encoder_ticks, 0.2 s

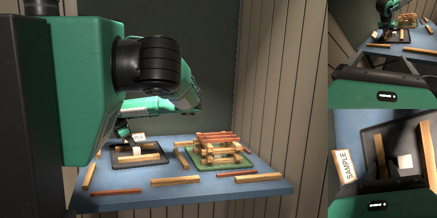R joints 66 14 -93 81 -134 97 -37, 623 -78 27, 24 -42 -88, -94 -32 -10, 37. L joints -23 50 -4 121 111 -30 88, 447 243 112, 57 -79 -24, -81 -49 -30, 110. Torso joints 712. Base. Camera -540 -313 510, 96 8 -25, 8 -100 0
2800,2204,994,2969,526,3155,1631,37,1790,2612,1998,3423,3314,1710,3050,110,712,0,0,2048

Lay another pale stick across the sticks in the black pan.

2801,2205,995,2971,527,3156,1631,37,1790,2612,1998,3423,3314,1710,3049,110,712,0,0,2048
